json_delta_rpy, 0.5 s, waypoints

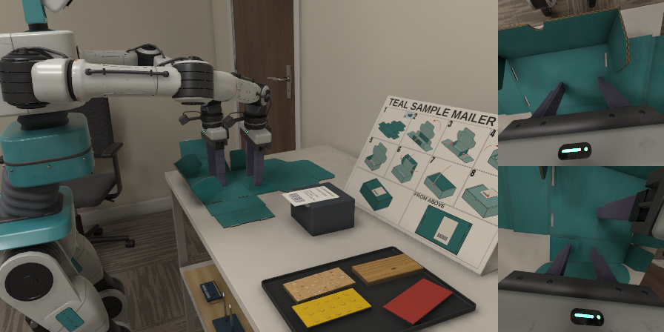R 572 -55 29, 0 18 -98, 2 98 18, 50. L 481 30 15, 1 0 -100, 2 100 0, 84. Base. Camera 146 -1130 462, 34 88 -33, 93 -37 -5

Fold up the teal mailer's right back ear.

{"right": {"position": {"x": -2.9, "y": -36.3, "z": 47.3}, "rotation": {"roll": 0.1, "pitch": 0.1, "yaw": 0.0}}, "left": {"position": {"x": -0.3, "y": 0.0, "z": -13.9}, "rotation": {"roll": -0.7, "pitch": 0.0, "yaw": -0.1}}, "base": {"forward": 0.1, "left": 0.3, "turn_left": 0.1}}
